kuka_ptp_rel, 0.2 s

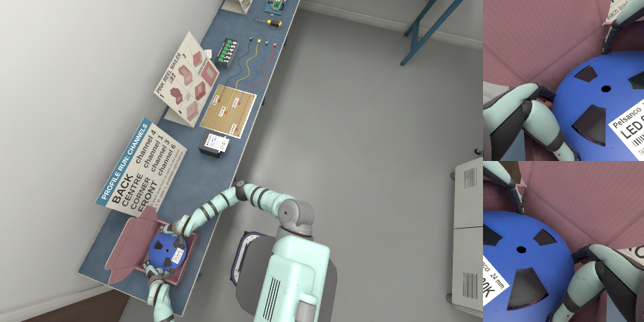R joints 46 23 -45 90 47 -80 81, 541 -19 16, -2 25 -97, 100 7 0, 81, tips 6 -18 98, 12 93 101, 3 90 103. L joints 46 43 -50 97 56 -68 76, 542 122 17, -2 -24 -97, -100 9 0, 81, tips 6 18 98, 12 -92 102, 3 -92 103. Torso joints 282. Base. Camera 202 -85 1175, 11 -33 -94, -95 -31 0

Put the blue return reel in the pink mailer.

R: PTP_REL {A1 -0.10, A2 0.22, A3 0.11, A4 0.17, A5 0.12, A6 0.01, A7 -0.13}
R: SET_thumb({thumb_x -0.3, thumb_y -8.8, thumb_z -5.2})
R: SET_index({index_x 0.0, index_y 13.1, index_z -7.7})
R: SET_middle({middle_x 0.1, middle_y 10.1, middle_z -5.6})
L: PTP_REL {A1 -0.14, A2 0.34, A3 0.11, A4 0.16, A5 0.16, A6 0.16, A7 -0.22}
L: SET_thumb({thumb_x 0.2, thumb_y 8.6, thumb_z -5.5})
L: SET_index({index_x 0.3, index_y -14.0, index_z -8.1})
L: SET_middle({middle_x 0.0, middle_y -8.2, middle_z -5.0})
